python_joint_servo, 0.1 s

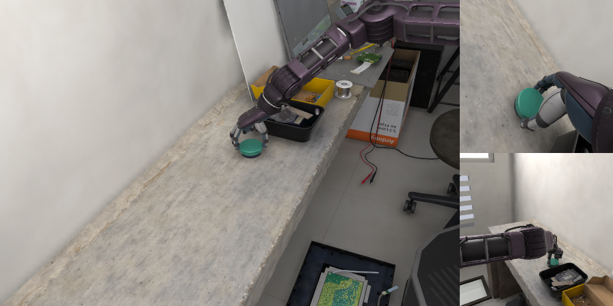R joints 91 57 -120 68 72 -33 48, 592 -429 626, 0 0 -100, 94 -34 0, 61, tips 13 3 104, 20 77 105, 5 76 105, -8 36 48, -18 35 43. Torso joints 417. Camera 843 416 1253, -18 -79 -59, -96 28 -9
arm.servo_j([1.584, 1.002, -2.088, 1.183, 1.254, -0.581, 0.844])
arm.gripper.move(0.061)
arm.move_thumb(0.013, 0.003, 0.104)
arm.move_index(0.020, 0.077, 0.105)
arm.move_middle(0.005, 0.076, 0.105)
arm.move_ring(-0.008, 0.036, 0.048)
arm.move_little(-0.018, 0.035, 0.043)
torso.move(0.417)

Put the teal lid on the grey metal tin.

arm.gripper.move(0.068)
arm.move_thumb(0.013, -0.001, 0.104)
arm.move_index(0.020, 0.081, 0.105)
arm.move_middle(0.005, 0.080, 0.105)
arm.move_ring(-0.008, 0.036, 0.047)
